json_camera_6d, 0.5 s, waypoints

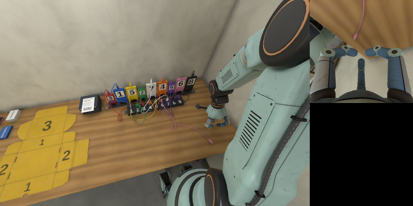R 329 121 656, 21 75 63, 84 -47 28, 22, tips 0 -19 133, 16 9 132, -16 9 133. Base. Camera 1509, 0 -58 -82
{"arm": {"position": [0.329, 0.121, 0.656], "rotation": [-0.503, -0.470, 0.725, 0.839, -0.467, 0.279], "gripper": 0.022, "thumb": [0.000, -0.019, 0.133], "index": [0.016, 0.009, 0.132], "middle": [-0.016, 0.009, 0.133]}, "base": [0.000, 0.000, 0.000]}

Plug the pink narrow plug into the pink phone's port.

{"arm": {"position": [0.343, 0.208, 0.684], "rotation": [-0.054, -0.599, 0.799, 0.980, -0.187, -0.074], "gripper": 0.022, "thumb": [0.000, -0.019, 0.132], "index": [0.016, 0.009, 0.132], "middle": [-0.016, 0.009, 0.133]}, "base": [0.000, 0.000, 0.000]}
